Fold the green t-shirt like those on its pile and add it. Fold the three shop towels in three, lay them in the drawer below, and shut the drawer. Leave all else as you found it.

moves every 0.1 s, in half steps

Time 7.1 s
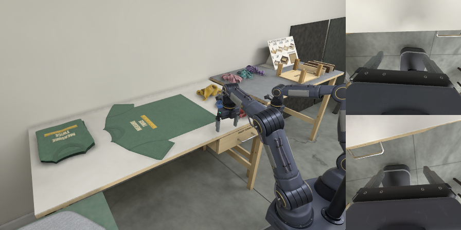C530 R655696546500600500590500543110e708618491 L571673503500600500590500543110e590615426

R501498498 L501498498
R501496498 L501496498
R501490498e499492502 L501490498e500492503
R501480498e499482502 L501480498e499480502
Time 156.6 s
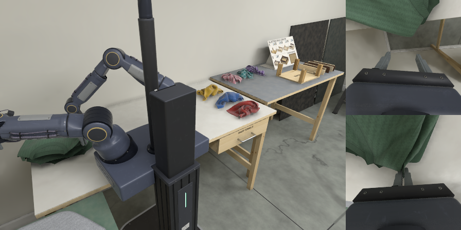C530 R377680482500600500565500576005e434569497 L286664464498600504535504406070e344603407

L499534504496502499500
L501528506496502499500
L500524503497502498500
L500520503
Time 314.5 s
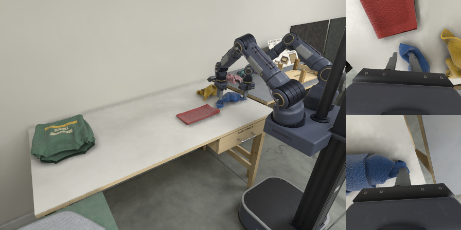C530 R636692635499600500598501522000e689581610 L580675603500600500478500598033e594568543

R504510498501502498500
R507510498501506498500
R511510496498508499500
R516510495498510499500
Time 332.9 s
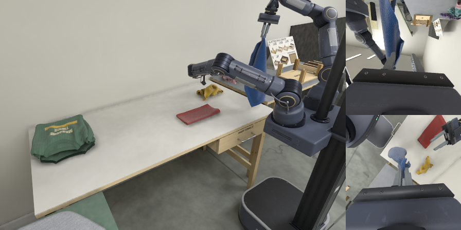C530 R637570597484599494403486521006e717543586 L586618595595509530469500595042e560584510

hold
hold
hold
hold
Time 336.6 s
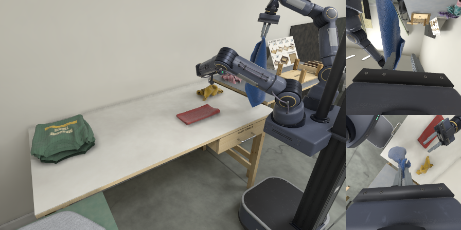C530 R637570597484599494403486521006e717543586 L596616594592508537463500593042e563575504

L562492505500486500500
L558494510500488500500
L558496517499490502500
L552498521500494503500
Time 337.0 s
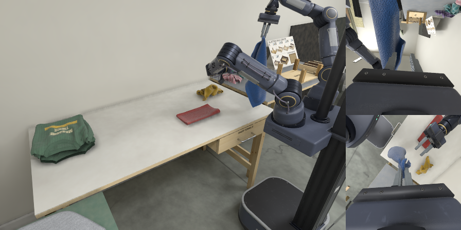C530 R637570597484599494403486521006e717543586 L611615597588509547453500588036e565570502

L551498522
L547500521500498500500e500510520
L544502519500498500497
L538504517
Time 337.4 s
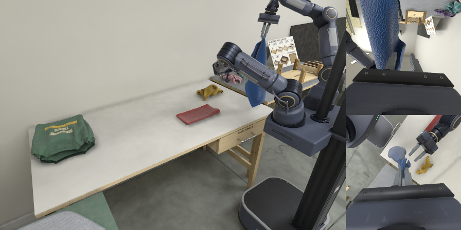C530 R637570597484599494403486521006e717543586 L621615602587509548452500587036e566570506

L533504516
L527504514
L515502507
hold
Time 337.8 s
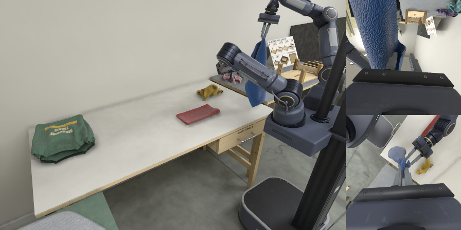C530 R637570597484599494403486521006e717543586 L626616606587509548452500587033e566572509

L501498498
hold
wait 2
L507500501
L512502504500500500490
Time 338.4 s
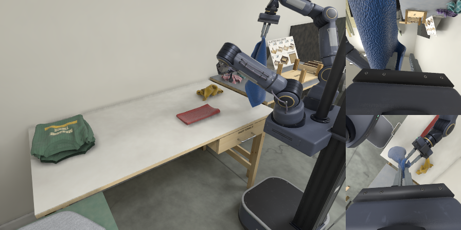C530 R637570597484599494403486521006e717543586 L627616606587509548452500587033e566572510

L513502505
L512502504
hold
hold
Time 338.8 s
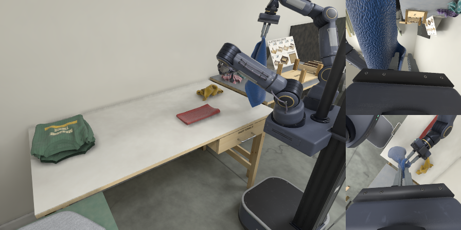C530 R637570597484599494403486521006e717543586 L628617607587509548452500587023e566572511

hold
L501498498500500500490
hold
hold
hold
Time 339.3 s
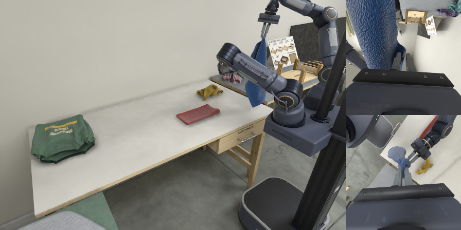C530 R637570597484599494403486521006e717543586 L628617607587509548452500587013e566572511

L503500500500500500493
hold
L502498497
hold
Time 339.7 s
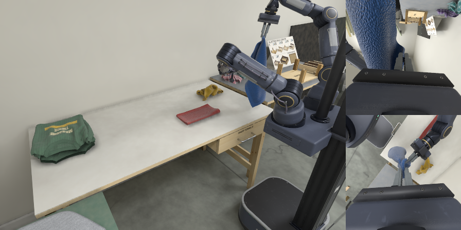C530 R637570597484599494403486521006e717543586 L629617607587509548452500587004e566572511

L501498498
hold
hold
hold
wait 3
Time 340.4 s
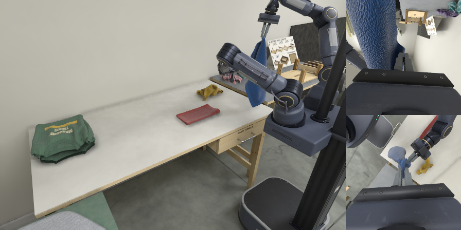C530 R637570597484599494403486521006e717543586 L628617607587509548452500587004e566572511

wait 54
L501502498
L500506500
L500508500
L500510500
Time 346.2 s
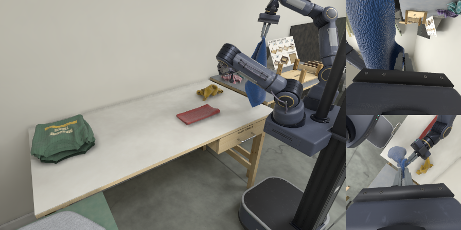C530 R637570597484599494403486521006e717543586 L628618607587509548452500588004e566573512

L499512502
L499514502
L499514502500500500500
L499516502
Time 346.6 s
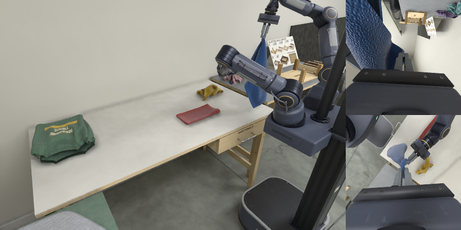C530 R637571597484599495403486521006e717543586 L628620608587508548452500588004e565575513

R502494497500498500509 L498518503
L499514502
L499512502
R502498497 L499512502
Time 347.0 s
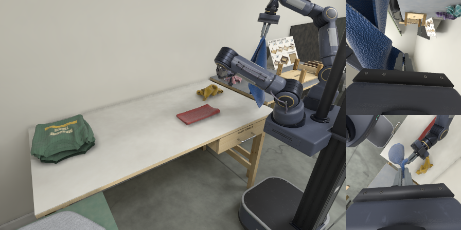C530 R637570597484599495403486520007e717543586 L627624609587508548452500588004e564578514

R502498497498500499509 L500510500
L500510500
hold
hold
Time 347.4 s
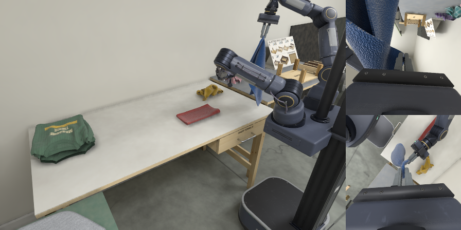C530 R636571597485599494403487521007e716543586 L627626609587508548452500588004e564579515

hold
hold
hold
hold
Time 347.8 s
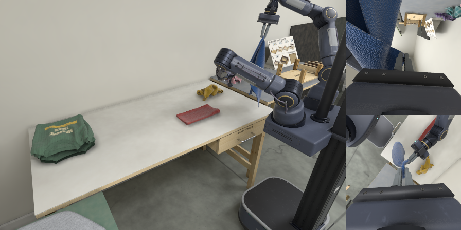C530 R637571597485599494403486521007e716543586 L627625609587508548452500588004e564579515

hold
hold
hold
hold
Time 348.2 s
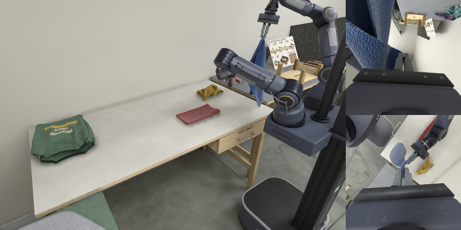C530 R637571597485599494403486521007e716543586 L627625609587508548452500588004e564579515

hold
hold
hold
hold
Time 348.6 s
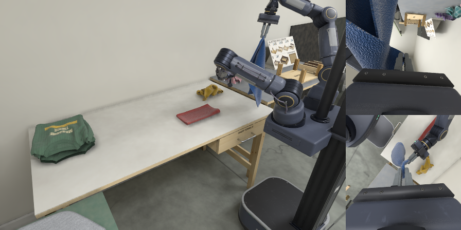C530 R637571597485599494403486521007e716543586 L627625609587508548452500588004e564579515

hold
hold
hold
hold
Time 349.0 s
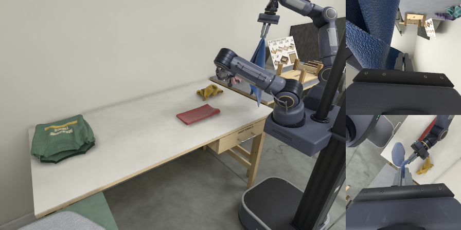C530 R637571597485599494403486521007e716543586 L627625609587508548452500588004e564579515

hold
hold
hold
hold
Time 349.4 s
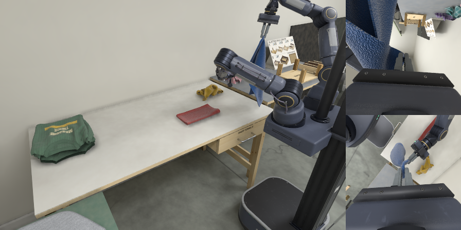C530 R637571597485599494403486521007e716543586 L627625609587508548452500588004e564579515

hold
hold
hold
hold
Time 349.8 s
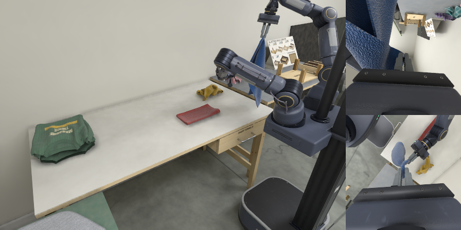C530 R637571597485599494403486521007e716543586 L627625609587508548452500588004e564579515

hold
hold
hold
hold
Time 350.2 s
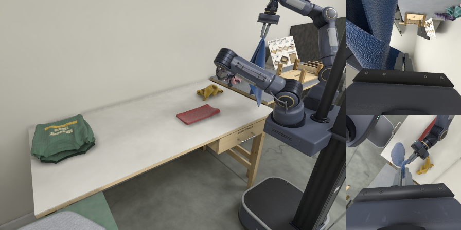C530 R637571597485599494403486521007e716543586 L627625609587508548452500588004e564579515

hold
hold
hold
hold
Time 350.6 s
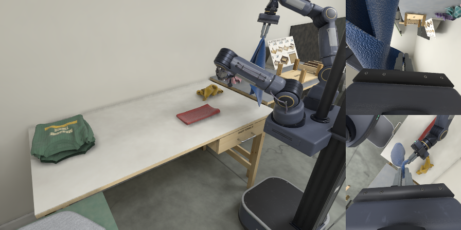C530 R637571597485599494403486521007e716543586 L627625609587508548452500588004e564579515

hold
hold
hold
hold
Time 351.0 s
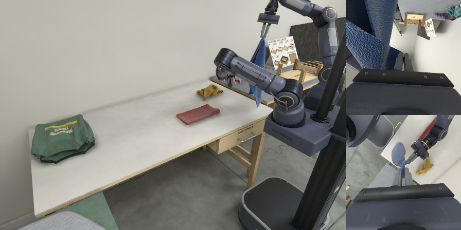C530 R637571597485599494403486521007e716543586 L627625609587508548452500588004e564579515

hold
hold
hold
hold
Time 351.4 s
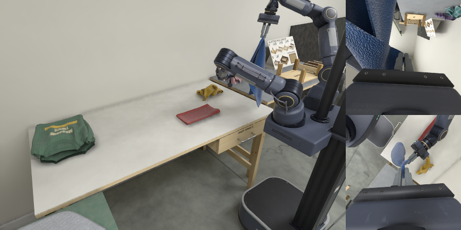C530 R637571597485599494403486521007e716543586 L627625609587508548452500588004e564579515

hold
hold
hold
hold
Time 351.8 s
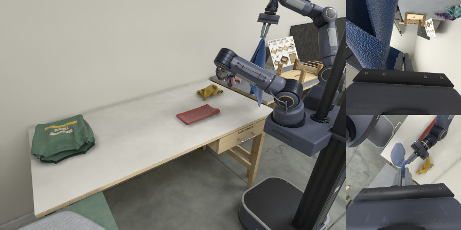C530 R637571597485599494403486521007e716543586 L627625609587508548452500588004e564579515

hold
hold
hold
hold
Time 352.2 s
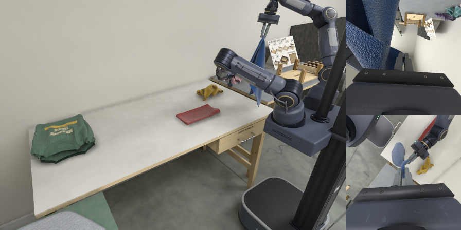C530 R637571597485599494403486521007e716543586 L627625609587508548452500588004e564579515

hold
hold
hold
hold
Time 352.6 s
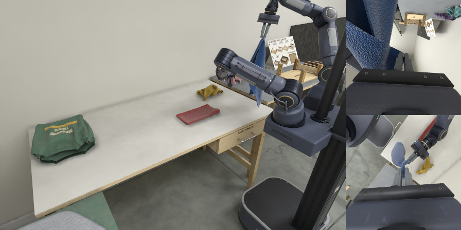C530 R637571597485599494403486521007e716543586 L627625609587508548452500588004e564579515

hold
hold
hold
hold
